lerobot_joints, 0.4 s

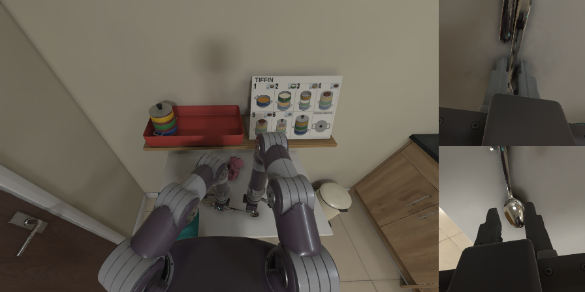R joints -5 67 10 111 0 -8 -72, 364 -165 76, 0 0 -100, 97 -24 0, 30. L joints -31 80 11 81 -2 9 -73, 392 -9 12, -1 1 -100, -96 28 1, 14. Torso joints 836. Base. Head 0 48. Camera 22 0 960, 67 0 -74, 0 -100 0
{"right_j1.pos": -4.5, "right_j2.pos": 66.9, "right_j3.pos": 10.2, "right_j4.pos": 111.2, "right_j5.pos": 0.3, "right_j6.pos": -8.2, "right_j7.pos": -71.9, "right_grip.pos": 32, "left_j1.pos": -31.1, "left_j2.pos": 80.0, "left_j3.pos": 10.9, "left_j4.pos": 80.9, "left_j5.pos": -1.9, "left_j6.pos": 8.9, "left_j7.pos": -73.4, "left_grip.pos": 15, "t1.pos": 835.8, "forward.pos": 0.0, "left.pos": 0.0, "turn_left.pos": 0.0, "pan.pos": -0.1, "tilt.pos": 48.0}

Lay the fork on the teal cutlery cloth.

{"right_j1.pos": -4.5, "right_j2.pos": 66.8, "right_j3.pos": 10.2, "right_j4.pos": 111.2, "right_j5.pos": 0.2, "right_j6.pos": -8.2, "right_j7.pos": -71.8, "right_grip.pos": 32, "left_j1.pos": -31.8, "left_j2.pos": 80.3, "left_j3.pos": 10.7, "left_j4.pos": 80.3, "left_j5.pos": -1.3, "left_j6.pos": 9.3, "left_j7.pos": -73.5, "left_grip.pos": 15, "t1.pos": 835.7, "forward.pos": -0.1, "left.pos": -0.1, "turn_left.pos": 0.0, "pan.pos": -0.1, "tilt.pos": 48.0}
